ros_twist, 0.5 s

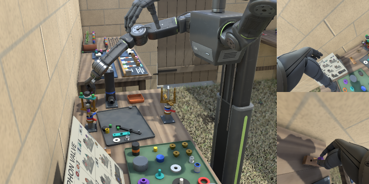R 665 -282 928, -15 -14 -98, 71 -71 0, 2, tips 13 29 104, 13 51 105, 5 37 56, -8 34 50, -18 34 45. L 543 340 1389, 0 0 -100, -100 0 0, 81, tips 13 10 103, 18 -89 104, 3 -90 105, -11 -90 102, -24 -88 86. Base. Camera 785 1095 1522, -26 -88 -40, -96 29 -3

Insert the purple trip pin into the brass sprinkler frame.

right_twist: {linear: {x: 0.000, y: -0.001, z: 0.214}, angular: {x: 0.00, y: -0.01, z: 0.28}}
right_gripper: {position: 0.000}
right_thumb: {thumb_x: -0.002, thumb_y: 0.004, thumb_z: -0.001}
right_index: {index_x: 0.000, index_y: -0.003, index_z: -0.001}
right_middle: {middle_x: 0.000, middle_y: 0.001, middle_z: -0.003}
right_ring: {ring_x: 0.000, ring_y: 0.000, ring_z: 0.000}
right_little: {little_x: -0.001, little_y: 0.002, little_z: -0.002}
left_twist: {linear: {x: 0.000, y: -0.001, z: 0.000}, angular: {x: 0.00, y: 0.00, z: 0.00}}
left_gripper: {position: 0.081}
left_thumb: {thumb_x: 0.000, thumb_y: 0.000, thumb_z: 0.000}
left_index: {index_x: 0.000, index_y: 0.000, index_z: 0.000}
left_middle: {middle_x: 0.000, middle_y: 0.000, middle_z: 0.000}
left_ring: {ring_x: 0.000, ring_y: 0.000, ring_z: 0.000}
left_little: {little_x: 0.000, little_y: 0.000, little_z: 0.000}
cmd_vel: {linear: {x: 0.000, y: 0.000}, angular: {z: 0.000}}
